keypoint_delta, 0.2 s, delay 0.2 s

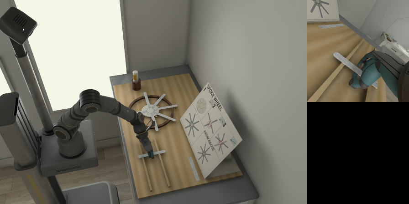R -30 1309 975, 20 98 5, 24 0 -97, 15, tips 14 20 90, 14 59 92, 5 37 62. Base. Camera 1330, -1 69 73, 100 2 0

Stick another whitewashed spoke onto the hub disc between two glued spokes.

R500500500502501493499501507t500505500i500495500m500500500 B500500500
